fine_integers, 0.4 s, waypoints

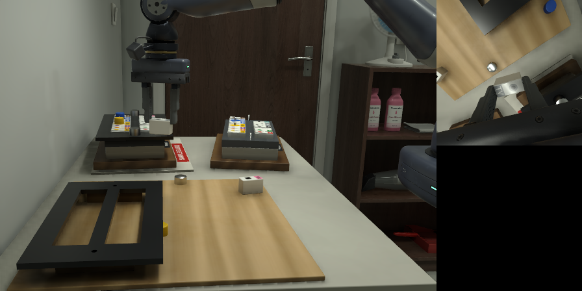R 683 -107 145, 1 1 -100, 96 -28 0, 44. Base. Camera 664 823 308, -11 -97 -23, -99 10 2
68309,-10747,14498,-25082,-18887,-144,4420,0,0,0

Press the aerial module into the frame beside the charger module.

61088,-18953,15391,-24776,-19263,-46,3367,-8,8,3
